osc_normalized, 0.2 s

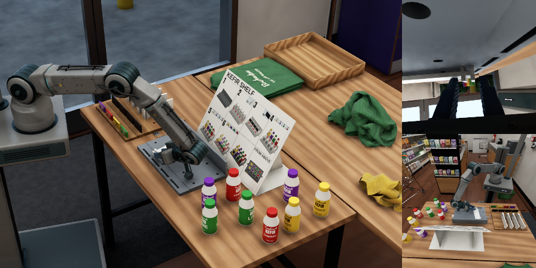R 493 -154 29, -41 76 -49, -88 -47 2, 26. Base. Camera 174 -2008 1438, 20 79 -58, 97 -25 0

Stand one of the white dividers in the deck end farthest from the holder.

[-0.005, 0.000, 0.001, 0.000, 0.000, 0.000, 1.00, 0.000, 0.000, 0.000]
